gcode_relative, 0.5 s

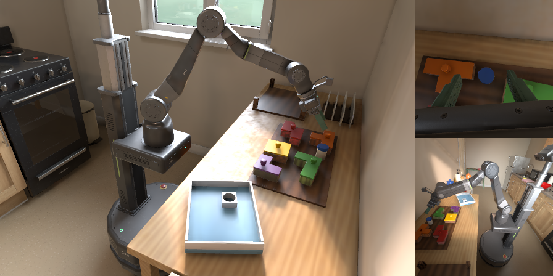R 747 146 978, 58 13 -80, 21 -98 0, 72. Base. Camera 765 -932 1487, -37 77 -52, 89 45 3

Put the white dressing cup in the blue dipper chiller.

G91 G1 X0.0 Y-0.1 Z-26.8
